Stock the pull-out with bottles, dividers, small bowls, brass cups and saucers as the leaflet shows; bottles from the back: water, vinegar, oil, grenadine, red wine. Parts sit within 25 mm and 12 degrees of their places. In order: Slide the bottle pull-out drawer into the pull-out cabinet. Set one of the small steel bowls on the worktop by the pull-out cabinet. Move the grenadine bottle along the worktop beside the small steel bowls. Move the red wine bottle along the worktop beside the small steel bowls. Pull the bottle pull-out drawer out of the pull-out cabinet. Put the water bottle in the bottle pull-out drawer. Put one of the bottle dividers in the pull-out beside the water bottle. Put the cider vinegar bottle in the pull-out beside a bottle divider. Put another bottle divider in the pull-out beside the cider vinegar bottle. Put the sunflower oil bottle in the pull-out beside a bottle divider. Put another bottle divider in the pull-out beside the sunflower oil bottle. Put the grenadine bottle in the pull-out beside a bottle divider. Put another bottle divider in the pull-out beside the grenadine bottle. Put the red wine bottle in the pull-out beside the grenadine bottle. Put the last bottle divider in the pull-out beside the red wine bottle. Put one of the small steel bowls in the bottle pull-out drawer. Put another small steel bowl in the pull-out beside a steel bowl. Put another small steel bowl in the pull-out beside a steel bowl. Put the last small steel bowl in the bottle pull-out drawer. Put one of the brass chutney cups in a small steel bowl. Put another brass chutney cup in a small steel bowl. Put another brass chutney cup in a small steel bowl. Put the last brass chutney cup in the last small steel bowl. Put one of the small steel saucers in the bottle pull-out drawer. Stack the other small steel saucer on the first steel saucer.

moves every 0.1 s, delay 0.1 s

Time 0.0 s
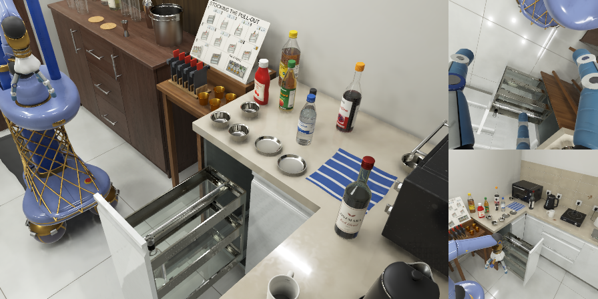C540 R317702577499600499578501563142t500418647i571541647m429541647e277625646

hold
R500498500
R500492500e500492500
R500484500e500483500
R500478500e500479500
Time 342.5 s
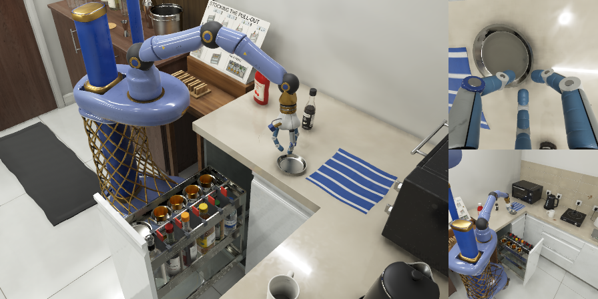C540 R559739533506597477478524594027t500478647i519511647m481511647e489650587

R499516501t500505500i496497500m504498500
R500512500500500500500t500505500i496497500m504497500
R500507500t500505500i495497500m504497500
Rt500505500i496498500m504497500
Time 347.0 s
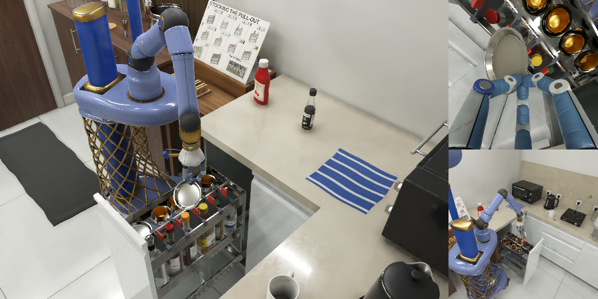C540 R467758509499600491551508586000t500490646i507503644m494503644e457630561

R453525493502509501500e482515475
R453525493502509500500e478516474
R453526493501508500500e474516474
R454526494501508501500
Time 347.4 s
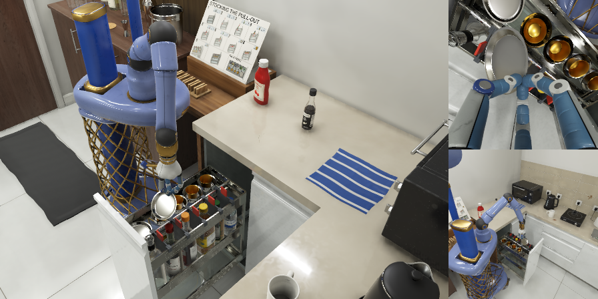C540 R446770506498600494562506578000t500489646i507503644m494503644e448636550

R458525494501508501500
R465524495501507501500t500515491i495491495m502492497
R475520496500505500500
R485514498500503500500
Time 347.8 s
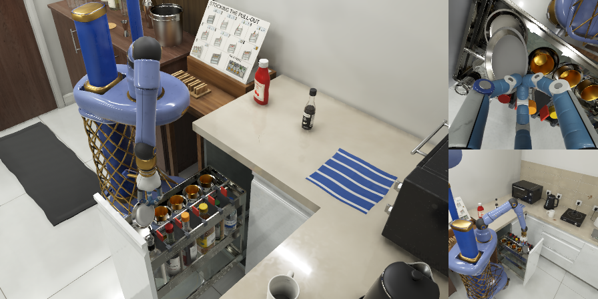C540 R427781504496600496571505570000t500490646i507503644m494503644e437645540

R493507499
hold
hold
hold
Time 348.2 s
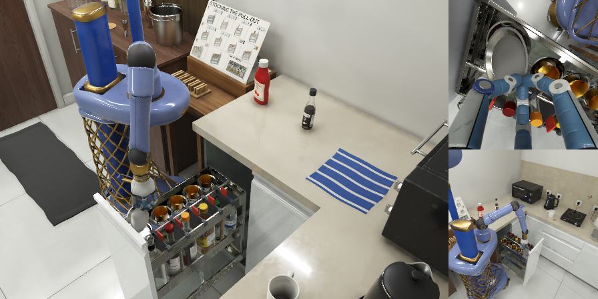C540 R423785504496600497573505568000t500490646i507503644m494503644e433648537

R500504501
R500510501
R499519501
R499525501
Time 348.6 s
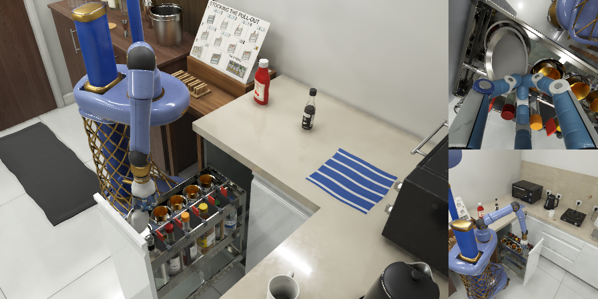C540 R423788504496600496573505569000t500490646i507503644m494503644e433650536

R499528501
R499528501
R500525501
R500521501
